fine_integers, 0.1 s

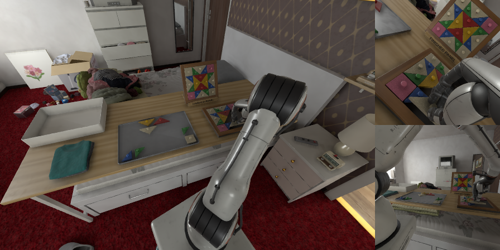R 430 -509 75, 5 0 -100, 100 0 5, 5, tips 21 52 176, 34 78 178, 9 79 178, -14 59 86, -30 57 77. Base. Camera 10 113 728, 60 -35 -72, -50 -86 0
42970,-50882,7490,22006,22004,545,549,2130,5203,17638,3360,7833,17772,878,7931,17775,-1392,5870,8563,-3035,5746,7735,0,0,0

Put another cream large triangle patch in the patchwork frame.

42953,-50925,7383,21933,22028,567,0,2136,5527,17545,3288,7624,17770,908,7734,17698,-1407,5879,8474,-3011,5747,7657,-5,2,1
